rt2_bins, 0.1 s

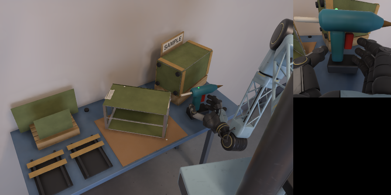R 675 -52 88, 98 17 -9, 17 -99 0, 76, tips 0 -52 176, 30 48 178, 0 48 179, -30 43 179. Base. Camera -243 426 986, 74 -16 -65, -19 -98 3

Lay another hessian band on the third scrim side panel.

0 114 126 129 128 128 128 133 128 128 128 128 128 128 128 128 128 128 128 128 128 128 128
